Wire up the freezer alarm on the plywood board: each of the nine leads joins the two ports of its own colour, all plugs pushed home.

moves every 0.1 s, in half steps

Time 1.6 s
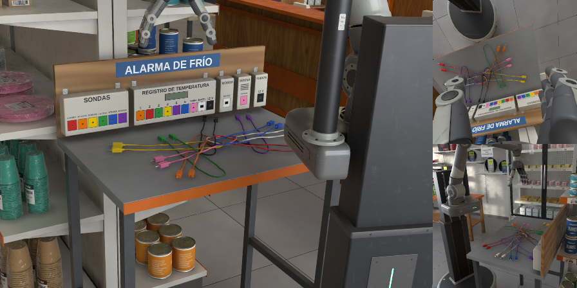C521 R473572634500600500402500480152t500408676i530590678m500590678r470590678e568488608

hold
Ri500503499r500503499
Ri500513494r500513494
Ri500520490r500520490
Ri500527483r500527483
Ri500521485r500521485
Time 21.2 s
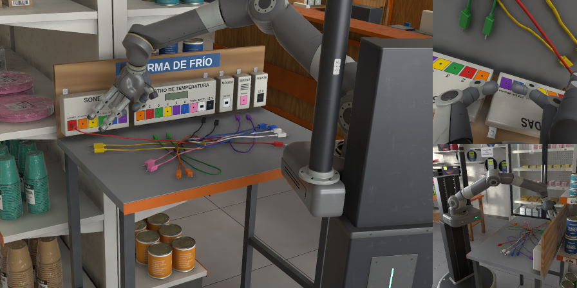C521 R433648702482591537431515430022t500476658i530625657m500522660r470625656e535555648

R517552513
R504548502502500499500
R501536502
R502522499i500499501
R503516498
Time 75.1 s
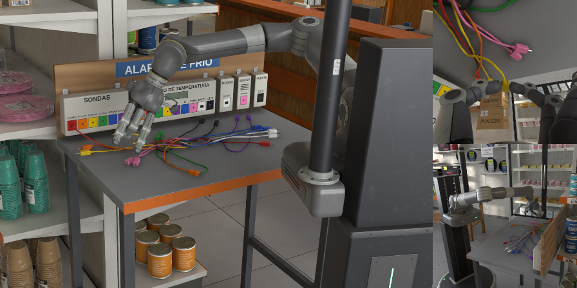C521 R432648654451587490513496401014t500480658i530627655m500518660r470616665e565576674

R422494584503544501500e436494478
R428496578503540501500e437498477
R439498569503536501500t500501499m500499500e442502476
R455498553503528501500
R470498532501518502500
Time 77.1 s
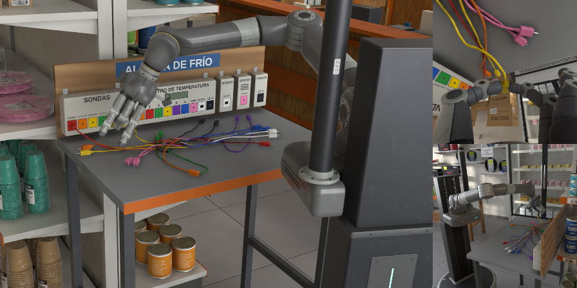C521 R431642652450586492510497401009t500483657i530609669m500516660r470609670e561571672

R563512430499462498500t500508495i500492505m500486492r500495503e548512518
R564522439499464498500t500507496i500492505m500487493r500496502e542526519
R560536448497466499500i500492504r500496502
R555546456497468499500r500496502
R549552464499472498500i500496502m500488494r500496502
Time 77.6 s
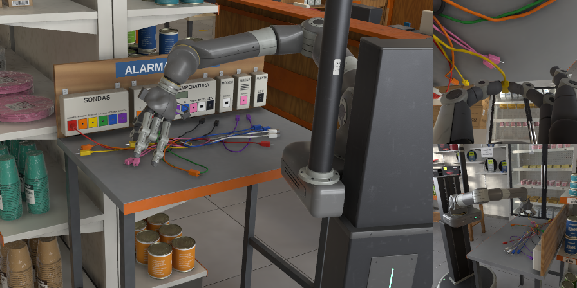C521 R447651637455586477541497409009t500483657i530598675m500516660r470602673e572577677

R543552470499478498500i500496501r500496502
R532552479499484498500
R521546485500490500500r500497501
R513538490e504528507
R507530496i500499501r500497501e500522504
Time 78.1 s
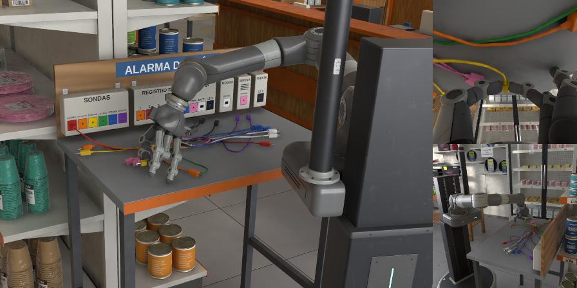C521 R454662632459586471551495414009t500483657i530598674m500516660r470597675e576583679

R503532498
R503528498
R503522498
hold
hold
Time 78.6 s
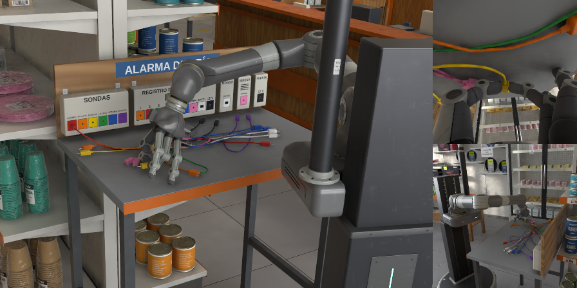C521 R454664632461586468550490414009t500483657i530601673m500516660r470596676e575586679

hold
Rt500503498i500497502m500494497
Rt500501500i500500501m500499500
Rt500499500i500499500m500501500
R500514500t500497500i500498501m500502500
Rt500496499m500503499
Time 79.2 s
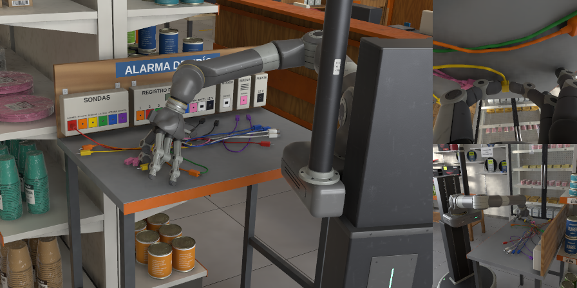C521 R454664632461587468551491414013t500481658i530606670m500518660r470596676e575586679

Rt500496499i500495503m500503499
Rt500497500i500494504m500503500
Ri500492504
Ri500491505
Ri500491505
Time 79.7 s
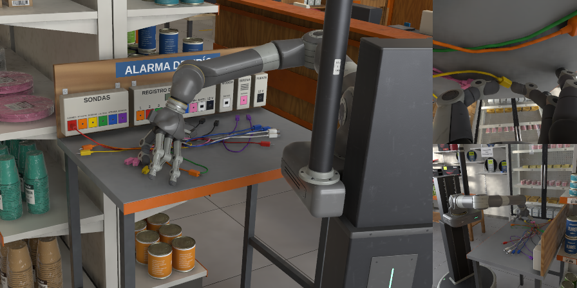C521 R454664632461587469551492414021t500477657i530606670m500521660r470596676e575586679

Ri500490505
Ri500489506
R500508500i500488506
R500502500i500487507
R496492505
R492478510509504507500i500488506
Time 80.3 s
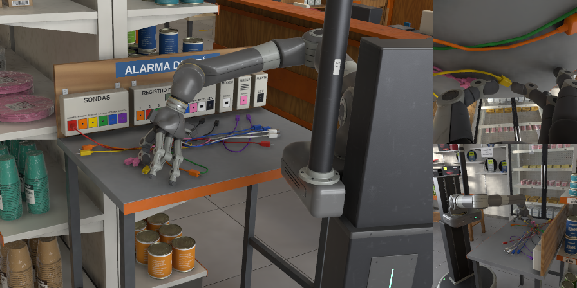C521 R454663632461587470551493414021t500477657i530602673m500521660r470596676e575584679

R482462517506510506500i500490505
R476450526505514504500i500499501r500502499
R464450538504520502500i500517491r500515492e488472491
R449456551501528502500i500520489r500517491e476480491
R437468563500536500500t500499500i500519488r500516490e465480488
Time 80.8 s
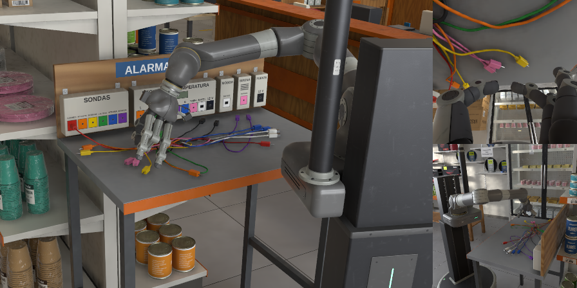C521 R446651641455587479536496407021t500477657i530607670m500521660r470608670e572577677

R432482573500542500500i500515489r500514490e456480484
R426492579501546502500t500499501i500512491r500511491e448486482
R424496583501550502500r500508493e439492480
R427498581503548501500i500504497e435494476
R433498575503542501500r500505496e436498475
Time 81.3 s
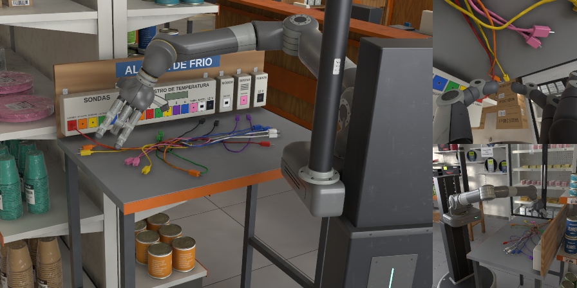C521 R425648663450587500493496400022t500476658i530624657m500521660r470620661e557574671

R446498558501534502500e445500477
R463500540501524502500e462502483
R481500523503516501500r500501499e478502490
R493500509e491500496
Re499498498
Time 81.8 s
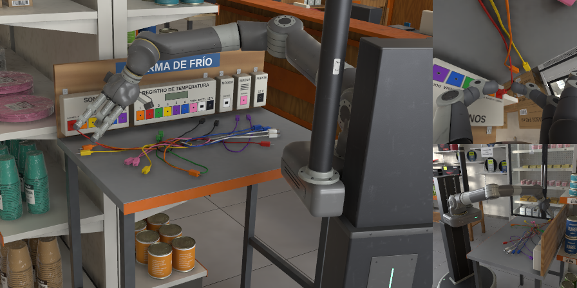C521 R416648673451587511473496404022t500476658i530624658m500521660r470625657e548575667

R500500500
hold
R507496503502508499500
R516490511502522496500
R529486518504542491500
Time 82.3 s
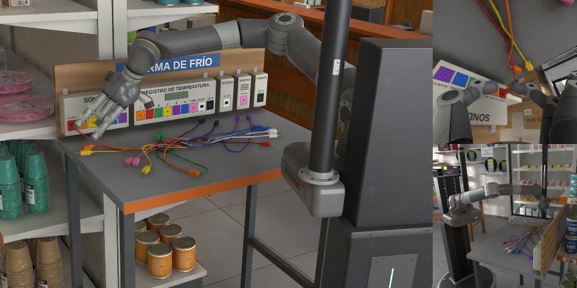C521 R418647674453587515465498406022t500476658i530624658m500521660r470624657e548572666

R543484526506564487500e473444463
R553486534506578483500e460448452
R555492537505584481500e446468448
R553504538502582480500e436492452
R550518533498578480500e435514457
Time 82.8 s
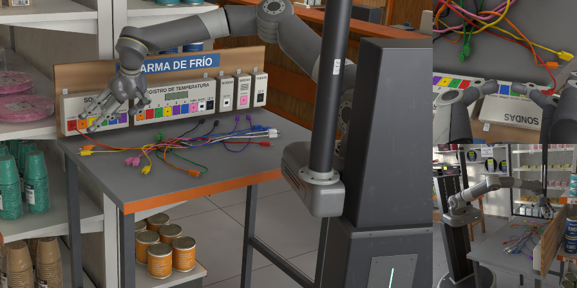C521 R432645684488591540413510452022t500476658i530624658m500521660r470624657e537562655

R540532525498562485500e445528470
R525548515498538489500e464536486
R514554508499518494500e476536498
R505550501501506497500e488528503
R502536499
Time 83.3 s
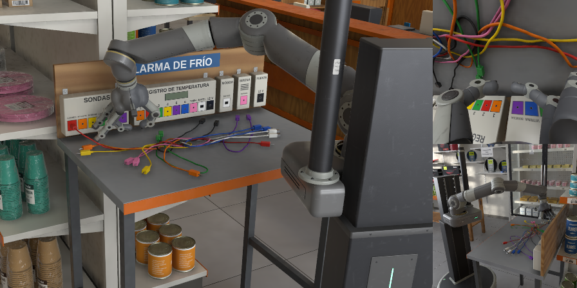C521 R439657688509591539403517483022t500476658i530624658m500521660r470624657e528570651

R503522501
R510514508
R519506517i500498501
R528502523i500498501
R534500526i500497502
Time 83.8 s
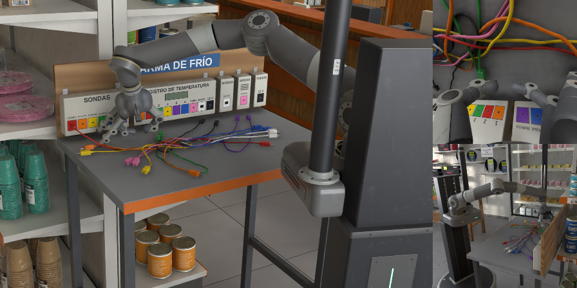C521 R442660691508591540403516482022t500476658i530623658m500521660r470624657e531570654

R539502526i500496503
R540502525
R543504518i500504495e533492520
R545504513i500507493
R544504504i500507493
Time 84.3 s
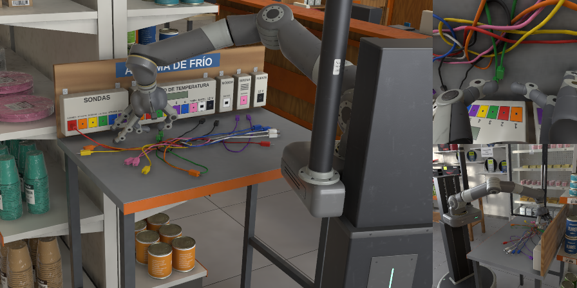C521 R453660697508592539403516482022t500476658i530622659m500521660r470624657e541566660

R543502493i500505494
R538500486i500504495
R534498482i500499499
R524486486
R511470491i500502495
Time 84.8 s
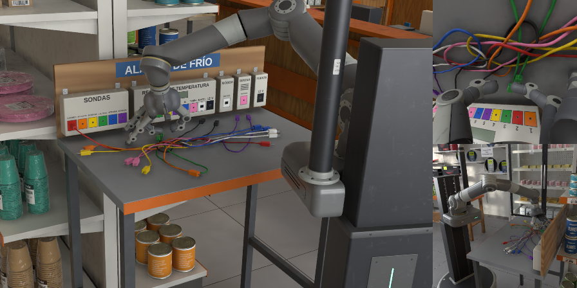C521 R463659694508591540403517482022t500476658i530622659m500521660r470624657e549560661

R499454494500496500500i500503497e510478494
R486442492501488502500i500505498e514474492
R465444484502474508500e516476493
R435462469505452516500i500501500e523488503
R414482461503436521500i500499501e526506517
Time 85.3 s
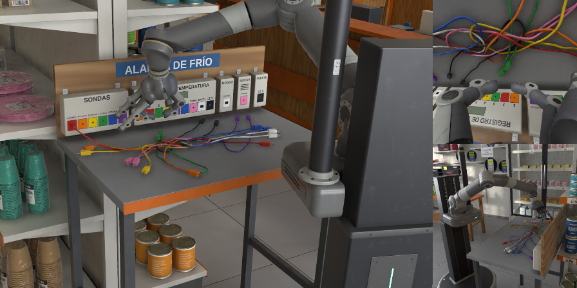C521 R454646689493591542408511461022t500476658i530626656m500521660r470624657e553554660

R404494457501428525500e526526529
R414500461500436523500e523536531
R436502471497452518500
R461502481497470511500
R486502492499488505500
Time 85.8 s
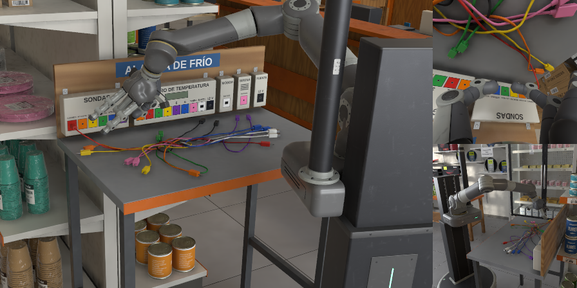C521 R434645679460587529438498422022t500476658i530625657m500521660r470624657e557561666

R497500499
hold
hold
R501500495498514501500t500502499m500497499
R502496487497532499500t500508496i500495504m500488494r500496503
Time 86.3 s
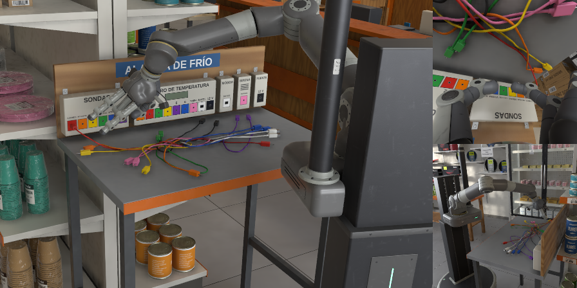C521 R434645679460587530435496424022t500476658i530625657m500521660r470624657e557561666

R500492481495552496500t500502499i500500501m500497499r500499500e449480465
R500488477494568494500t500508496i500496504m500489495r500496503e431484455
R501486474492576495500t500500502i500503498m500503504r500503498e424488450
R501486471492580495500t500502500i500499501m500496500r500500501e422494447
R501490471491580496500t500498502i500502498m500506503r500503498e424504447
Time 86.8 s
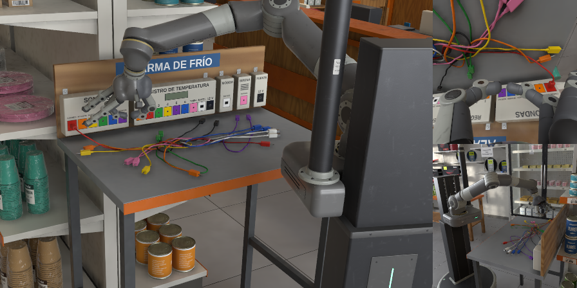C521 R435642673487590541403496478008t500482657i530623659m500513658r470624658e540557654

R500494472492580498500m500504502e431514450
R503498473493578500500i500504496e437522456
R502500476491578501500e442528460
R499504479492578502500e446534464
R497512483493578504500i500504496e452540470
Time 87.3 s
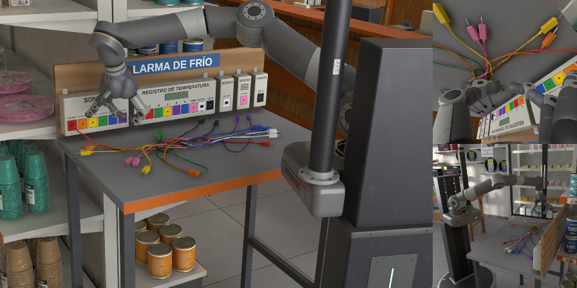C521 R436642666516594532415496553013t500481657i530622660m500517660r470624658e523564642

R493520488494578506500e455548475
R491526493494578506500
R487534501495576508500
R484540507498570508500
R485550509499552505500
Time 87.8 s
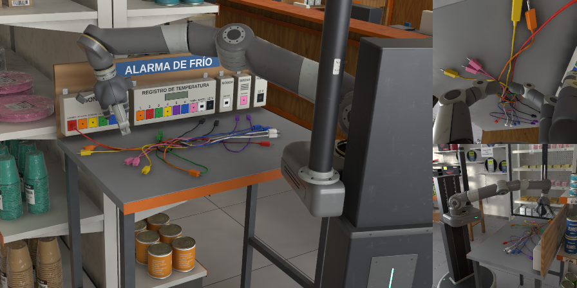C521 R433650664526596510474496597013t500480658i530622660m500517660r470623658e511579636

R491558508499530503500
R496558505501514502500
R499550503
R500538500
R499528498
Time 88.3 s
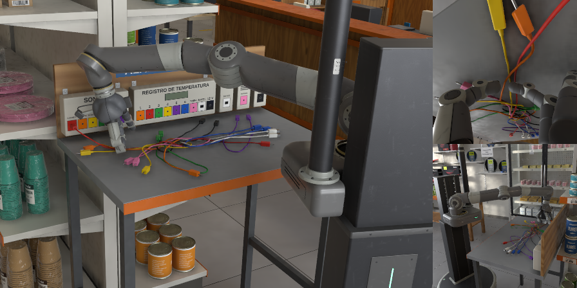C521 R431665665526596506489496599013t500480658i530622660m500517660r470623658e508589635

R498516501
R501508502
Ri500503498
R500504500
Ri500503497m500502501
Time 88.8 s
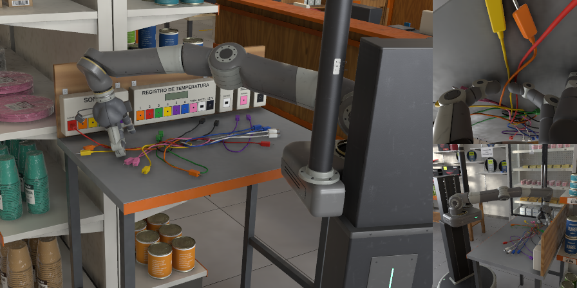C521 R431667665525597507489496599013t500480658i530623658m500516659r470623658e509590635

Ri500502498m500502502
Rt500504500i500501499m500498501
Rt500505500m500497501
Rm500496501
Rt500504500m500496501
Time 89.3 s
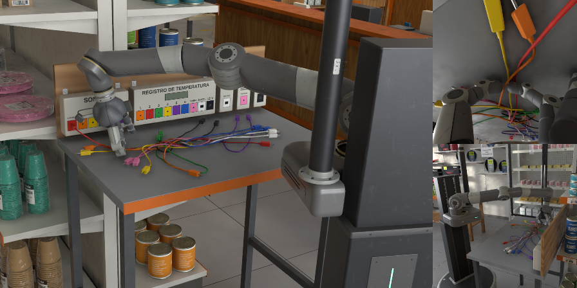C521 R431667665525597507489496599006t500485657i530625657m500514659r470623658e509590635

Rt500504500m500502501
hold
Rt500504500
Rt500504500
hold
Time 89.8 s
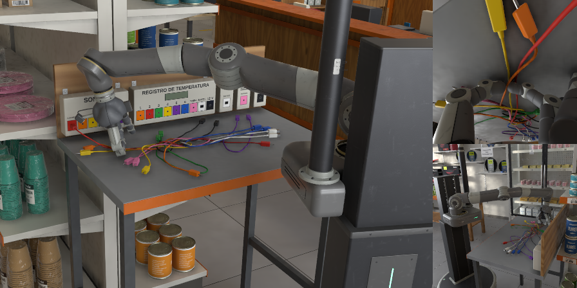C521 R431667665525597507489496599002t500490658i530625657m500515659r470623658e509590635

Rt500504500
hold
Rt500504500
Rt500501500
Rt500507495i500496503m500488494r500499501
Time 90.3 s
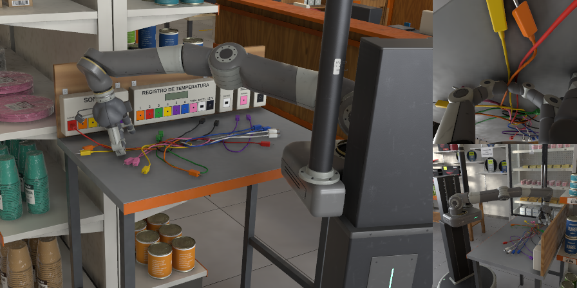C521 R431667665525597507489496599000t500492658i530625657m500516659r470623658e509590635

Rt500514489i500493506m500475485r500496503
Rt500520483i500493506m500467476r500492506
Rt500519485i500492506m500470478r500492506
Rm500470479r500492506
Ri500492506r500492505
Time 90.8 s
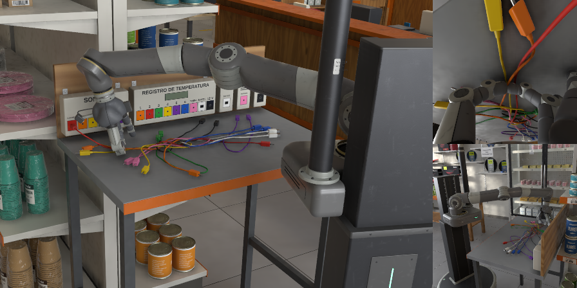C521 R431667665525597507489495599000t500494656i530620661m500511657r470613666e509590635

Ri500492506r500492505
Rt500520485r500492505
Ri500507494r500508495
Ri500512489r500518486
Ri500512488r500518486
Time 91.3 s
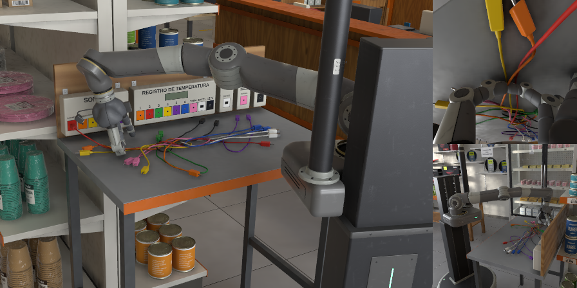C521 R431667665525597507489496599000t500495656i530627654m500512657r470619662e509590635

Ri500507493
Ri500500501
Ri500499501
Ri500496504
hold
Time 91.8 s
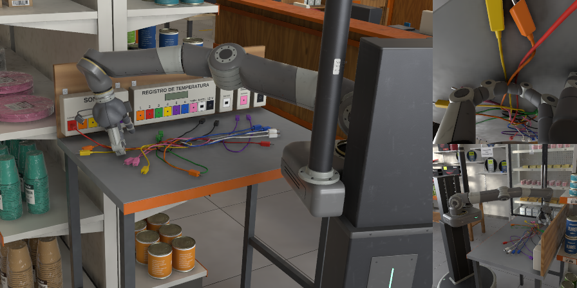C521 R431667665525596507489496599000t500495656i530624657m500512657r470626656e508590635

Ri500502498
Ri500507493
hold
hold
R502498499i500500499
R503494501i500498502
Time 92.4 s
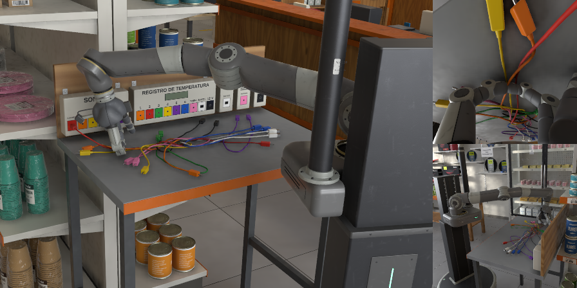C521 R431667665526596507489496599000t500495656i530627655m500512657r470626656e509590635

R506488499e511494514
R510484497e516484519
R516480495i500501499e523472523
R519476493
R521476492
